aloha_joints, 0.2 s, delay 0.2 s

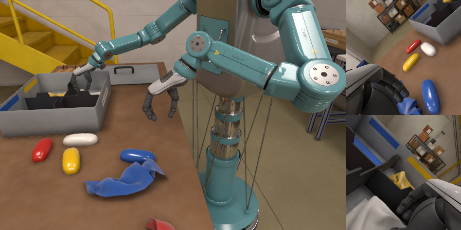R joints 40 38 -43 70 21 -46 45, 607 -371 58, 13 -3 -99, 96 -25 14, 26, tips 15 26 124, 21 67 126, 4 67 125. L joints 26 54 -37 132 33 -78 45, 408 225 172, 0 0 -100, -98 20 0, 34, tips 15 -22 124, 21 -72 126, 4 -71 125. Torso joints 398. Base. Camera 620 813 510, -34 -81 -48, -92 39 0
[0.459, 0.948, -0.647, 2.307, 0.583, -1.359, 0.778, 0.36, 0.015, -0.022, 0.124, 0.021, -0.072, 0.126, 0.004, -0.071, 0.125, 0.704, 0.665, -0.747, 1.214, 0.363, -0.810, 0.788, 0.27, 0.015, 0.026, 0.124, 0.021, 0.067, 0.126, 0.004, 0.067, 0.125, 0.398, 0.000, 0.000, 0.000]

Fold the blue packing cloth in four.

[0.459, 0.948, -0.647, 2.306, 0.584, -1.359, 0.778, 0.36, 0.015, -0.022, 0.124, 0.021, -0.072, 0.126, 0.004, -0.071, 0.125, 0.721, 0.698, -0.741, 1.281, 0.404, -0.878, 0.763, 0.28, 0.015, 0.026, 0.124, 0.021, 0.067, 0.126, 0.004, 0.067, 0.125, 0.398, 0.000, 0.000, 0.000]
